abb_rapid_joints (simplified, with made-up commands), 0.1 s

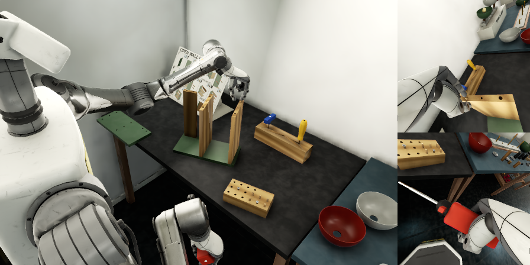R joints 15 27 -63 127 12 -110 107, 374 -85 826, -30 25 -92, 76 -52 -39, 0, tips 17 40 129, 24 57 132, 6 49 131, -11 58 130. L joints 49 34 -13 75 45 -79 -1, 804 337 1055, 0 0 -100, -94 34 0, 6, tips 16 -35 134, 16 -68 136, 7 -48 80, -10 -43 71. Torso joints 821. Base. Camera 96 -550 1736, 40 68 -61, 87 -50 0
T_ROB_R: MoveAbsJ [14.7,27.2,-62.5,127.4,11.5,-109.8,106.8], v10, fine, tool0;
T_ROB_R: g_MoveTo 0.0;
T_ROB_R: Set_thumb [17.3,40.3,129.1];
T_ROB_R: Set_index [24.2,57.3,131.6];
T_ROB_R: Set_middle [6.2,49.4,130.8];
T_ROB_R: Set_ring [-11.2,57.5,129.7];
T_ROB_L: MoveAbsJ [48.8,34.3,-13.4,75.4,44.8,-78.9,-1.4], v10, fine, tool0;
T_ROB_L: g_MoveTo 6.4;
T_ROB_L: Set_thumb [16.0,-35.1,134.5];
T_ROB_L: Set_index [16.3,-67.7,136.2];
T_ROB_L: Set_middle [7.1,-47.5,79.9];
T_ROB_L: Set_ring [-10.4,-43.2,71.0];
Set_torso [821.1];
Set_base [0.0,0.0,0.0];

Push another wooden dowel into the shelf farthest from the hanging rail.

T_ROB_R: MoveAbsJ [14.6,27.2,-62.6,127.7,11.2,-110.0,106.9], v20, fine, tool0;
T_ROB_R: Set_thumb [11.3,60.2,122.1];
T_ROB_R: Set_index [22.0,44.4,126.6];
T_ROB_R: Set_middle [6.0,49.3,129.9];
T_ROB_R: Set_ring [-11.1,55.4,128.7];
T_ROB_L: MoveAbsJ [47.5,33.2,-13.9,82.6,42.5,-83.2,4.2], v300, fine, tool0;
T_ROB_L: g_MoveTo 6.5;
T_ROB_L: Set_thumb [16.4,-34.9,134.5];
T_ROB_L: Set_index [16.3,-67.1,136.1];
T_ROB_L: Set_middle [7.0,-47.5,79.3];
T_ROB_L: Set_ring [-10.4,-43.2,70.8];
Set_base [0.1,0.1,0.0];
